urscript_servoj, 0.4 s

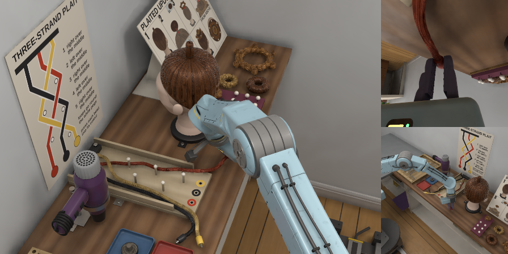R joints 48 66 -3 61 -38 56 70, 462 -567 42, -17 -31 -94, 87 -49 0, 15. Torso joints 507. Camera 213 360 1056, 26 -67 -69, -94 -35 -1
servoj([0.8404, 1.1588, -0.0478, 1.0611, -0.6630, 0.9761, 1.2240])
rq_move(203)
set_torso([0.507])

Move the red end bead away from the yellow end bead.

servoj([0.8547, 1.2377, -0.0569, 0.9628, -0.6616, 1.0063, 1.1977])
rq_move(224)
